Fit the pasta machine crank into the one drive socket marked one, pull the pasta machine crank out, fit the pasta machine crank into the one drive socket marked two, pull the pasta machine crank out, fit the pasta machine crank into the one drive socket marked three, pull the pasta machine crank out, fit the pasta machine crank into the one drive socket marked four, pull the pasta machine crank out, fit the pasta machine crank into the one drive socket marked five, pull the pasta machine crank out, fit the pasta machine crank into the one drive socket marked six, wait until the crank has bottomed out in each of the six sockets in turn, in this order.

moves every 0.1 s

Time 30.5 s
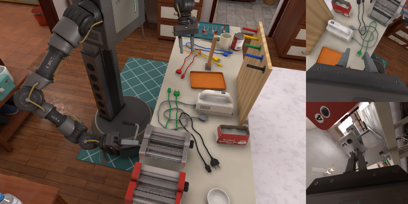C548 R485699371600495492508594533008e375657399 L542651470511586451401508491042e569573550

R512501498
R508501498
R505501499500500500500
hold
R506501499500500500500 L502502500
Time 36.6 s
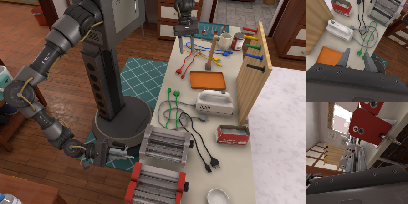C548 R473699357599508491488586451008e373644392 L542651470511586451401508491042e569573550

R498498489543500490500
R498499490544500491500 L500500500
R498498489544500491500
R498499489543501491500 L500501500
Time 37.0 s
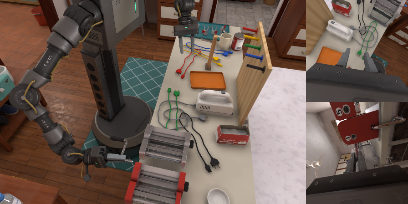C548 R472698353600498494502600510008e374652395 L542651470511586451401508491042e569573550

R497499488543501491500
R497499488543500491500
R497499488543500490500
R498499488543500491500
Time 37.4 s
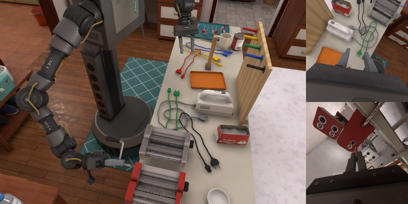C548 R470698348599489489515575564008e375661401 L542651470511586451401508491042e569573550

R498499490537500492500
R498499491530500494500
R498501494520501496500
R499501497512501498500
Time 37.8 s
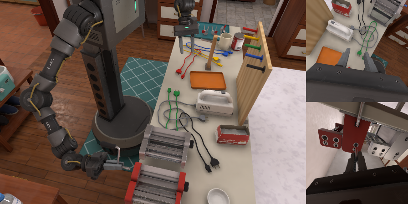C548 R469697345598486484521545587008e376666405 L542651470511586451401508491042e569573550

R499501499505500499500
hold
hold
hold
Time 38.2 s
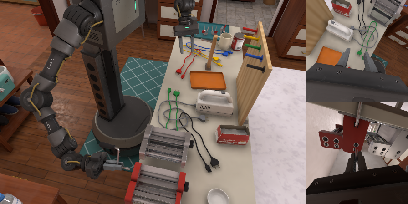C548 R469697345598485484521542588008e376666405 L542651470511586451401508491042e569573550

R507501499
R512501498500500499500
R515501497
R514501496
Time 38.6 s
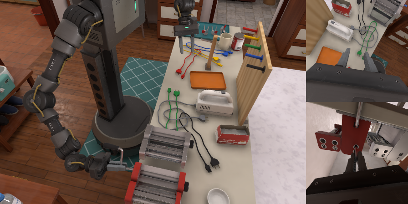C548 R474697344597484484521542588008e379667404 L542651470511586451401508491042e569573550

R514501496
R513501497
R514501497
R514501497
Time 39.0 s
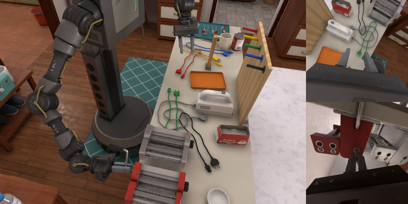C548 R479697342597484484521542588008e382668403 L542651470511586451401508491042e569573550

R511501497
hold
hold
R506500499
L502502500
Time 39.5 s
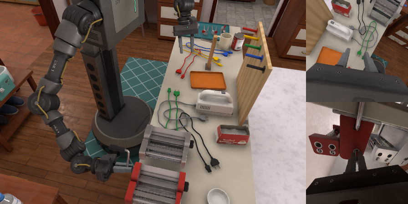C548 R479697342597484484521542588008e384669402 L542650470511586451401508491042e569573550

hold
hold
R499501500
R492501502
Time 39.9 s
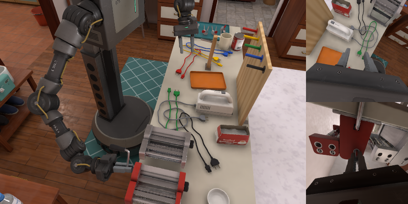C548 R479697342597484484521542588008e383669403 L542651470511586451401508491042e569573550

R483501504
R476500506499500500500
R476500506496500501500 L497499500
R482498506491500502500
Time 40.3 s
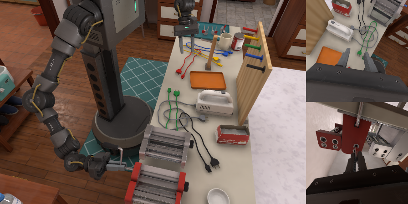C548 R471697344598485484521546586008e378667404 L542650470511586451401508491042e569573551

R491496506482499504500
R498494507472499506500
R502493507463500508500 L501502501
R502492507457500509500
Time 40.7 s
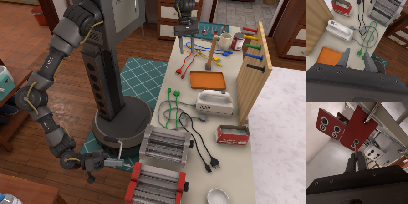C548 R470694347599489490515579560008e374661401 L542651470511586451401508491042e569573550

R501492505455500510500
R500494504454500510500
R500496502453500510500
R500497500453500510500
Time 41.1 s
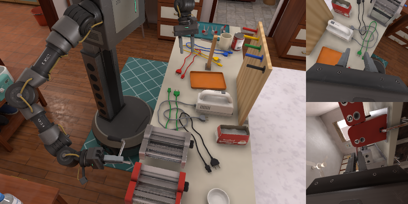C548 R470691348600500493500600499008e373649394 L542651470511586451401508491042e569573550

R500498498454500511500
R499499496454500511500
R499500494454500510500
R499502493454499510500
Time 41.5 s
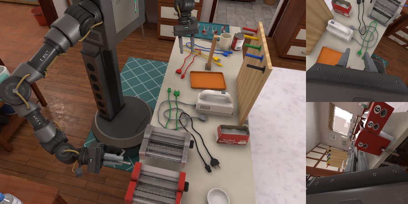C548 R470691347599510490486578440008e374638389 L542651470511586451401508491042e569573550

R498503491454500510500
R498503490453500510500
R497504489453500510500
R497505487454500511500
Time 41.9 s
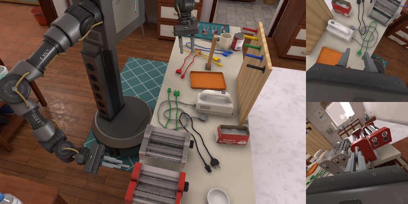C548 R469692343597516481478522405008e375633386 L542651470511586451401508491042e569573550

R497506485454500511500
R497507483454500510500
R496508482454500510500
R496508481453500510500
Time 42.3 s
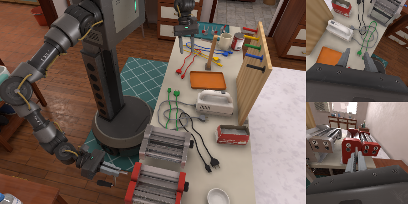C548 R468695336594515470479457412008e376635387 L542651470511586451401508491042e569573550

R495510480453500510500
R495511479454500510500
R495510481459501509500
R496509484466501508500
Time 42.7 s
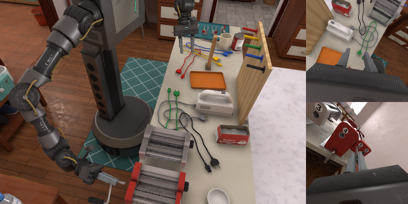C548 R465698328592508463488413452008e378645389 L542651470511586451401508491042e569573550

R497506489478500505500
R499504494488500503500
R499502497495500501500
hold
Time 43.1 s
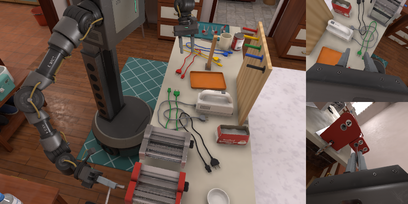C548 R465700325592506462492406467008e381650390 L542651470511586451401508491042e569573550

hold
hold
R506500499500501501500
R512501497
R515500496
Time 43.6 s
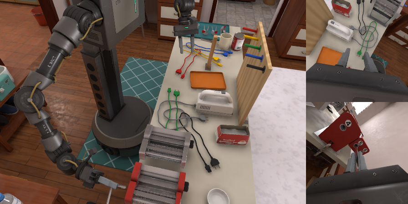C548 R467699325592506461492406467008e382650390 L542651470511586451401508491042e569573550

R514502497
R514500497
R514501497
R514501497
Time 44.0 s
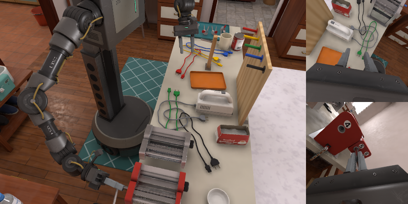C548 R473699324592507461493406467008e385651389 L542651470511586451401508491042e569573550

R513500497
R510500497
hold
R505500498
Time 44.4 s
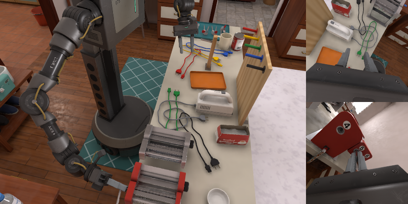C548 R475700323592507461493406467008e386652389 L542650470511586451401508491042e569573550

R506501498 L502502501
hold
L502502500
hold
hold
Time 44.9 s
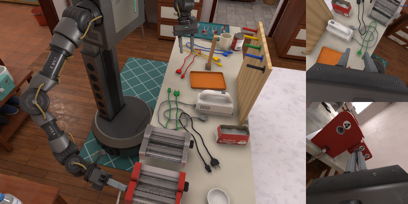C548 R475700323592506461492406467008e386652389 L542650470511586451401508491042e569573550

R499500500
R492500501
R483500503
R476500505
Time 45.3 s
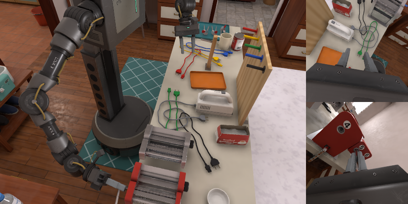C548 R473700324592507461493406467008e385651389 L543651470511587451401507491042e569573551

R474500505503500499500 L497500500
R480501503508500498500
R489502500517500496500
R496503498525500494500
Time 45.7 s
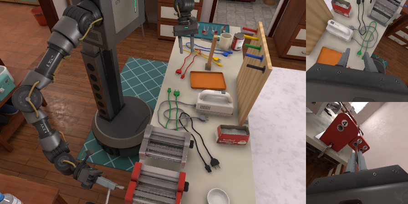C548 R464700325592509462488413452008e380648390 L542651469511586451401508491042e569573550

R500502497534500492500 L502501502
R500502496540500491500
R499502495542500491500
R498502494543500491500 L499501500
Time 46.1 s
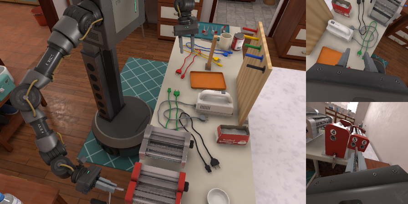C548 R464700323594515469479454414008e380647389 L542651470511586451401508491042e569573551

R499502495543500491500
R499501495543500491500
R499501496543500491500
R499500495543500491500
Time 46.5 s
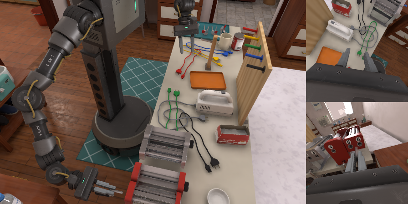C548 R464700321596517480477514404008e382648389 L542651470511586451401508491042e569573550

R499500495544501491500
R499500495542501491500
R499501496538500492500
R499500497530500493500
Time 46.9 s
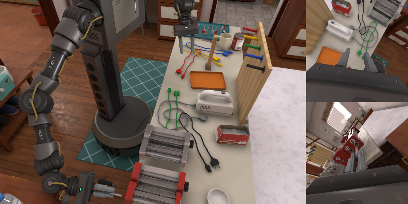C548 R463700320598513489483566427008e387653389 L542651470511586451401508491042e569573550

R500500497520500496500
R500501499511500498500
R500500499505500499500
hold
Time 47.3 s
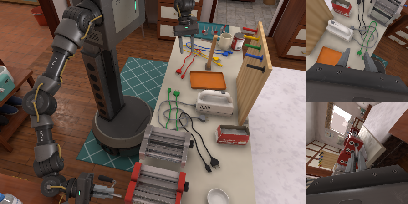C548 R463700319599512490485577438008e390654388 L542651470511586451401508491042e569573550

hold
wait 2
R506502498
R511503497
R515502496
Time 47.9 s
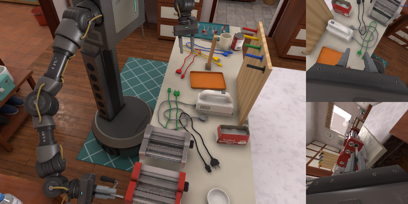C548 R466700319599511490485577437008e392655388 L542651470511586451401508491042e569573550

R514501496
R514501496
R514501497
R514501496
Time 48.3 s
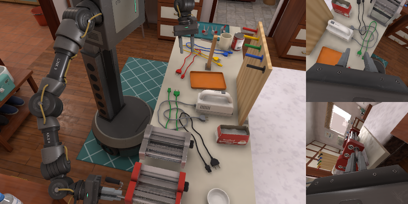C548 R471700317599512490485576437008e397655386 L542651470511586451401508491042e569573550

R513501496
R510501497499500500500
hold
R504501498500500500500
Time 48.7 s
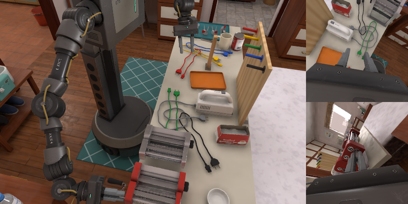C548 R473700317599512491485576437008e399655386 L542650470511586451401508491042e569573550

hold
R505501498 L502502500
hold
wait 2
R502501499
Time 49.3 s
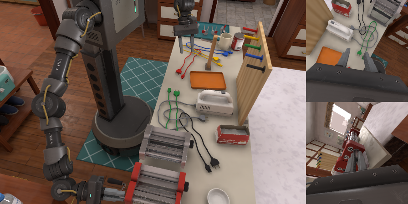C548 R473700317599512491485576437008e400655385 L542651470511586451401508491042e569573550

R500501499500500500537
hold
L500501500
hold
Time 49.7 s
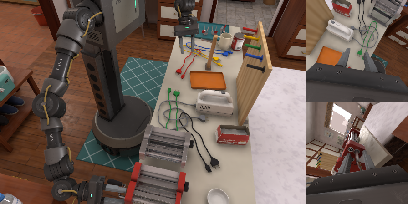C548 R474700317599512491485576437043e400655385 L543651470511586451401508491042e569573551

R498501500
hold
R498501499500501500500
R495501500
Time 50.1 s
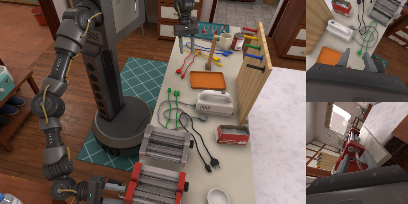C548 R473700317599512490484576437045e399655386 L542651470511586451401508491042e569573550

R490499502
R482496505
R476491508
R480481514
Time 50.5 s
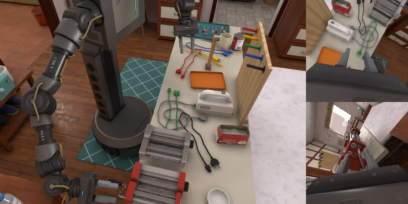C548 R465697319599512490484576437045e390653387 L542651470511586451401508491042e569573550

R489470521
R497463525
R499461526
R500464524
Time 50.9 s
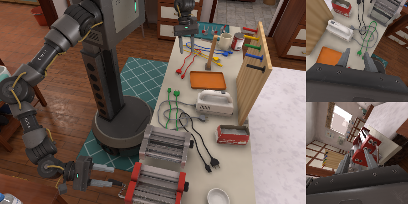C548 R464682329599513490484576437045e373640390 L542651470511586451401508491042e569573550

R500469521500499499500
R501474518
R501480515
R501486511
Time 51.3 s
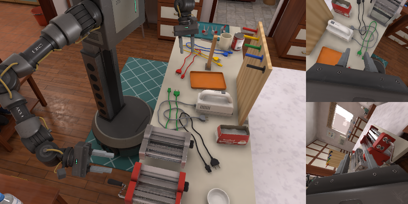C548 R464671336599512490485576437045e368626389 L542651470511586451401508491042e569573550

R500493505
hold
hold
hold
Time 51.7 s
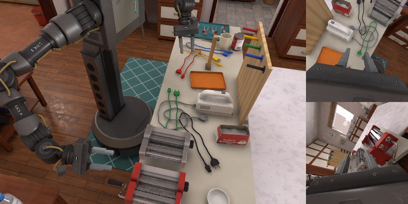C548 R464670337599512491485576437045e367624389 L542651470511586451401508491042e569573550

hold
R500502500
hold
hold
hold
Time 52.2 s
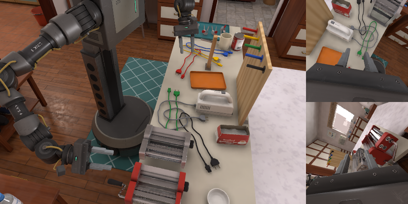C548 R464670337599512491485576437045e366624390 L542651470511586451401508491042e569573550

hold
hold
hold
hold
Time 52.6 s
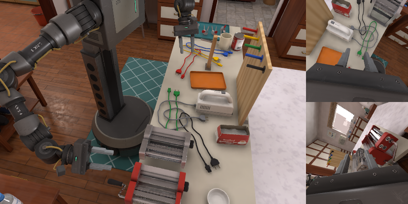C548 R464670337599512491485576437045e366624390 L542651470511586451401508491042e569573550

hold
hold
hold
hold
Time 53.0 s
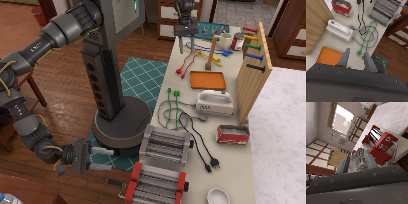C548 R464670337599512491485576437045e366624390 L542651470511586451401508491042e569573550

done
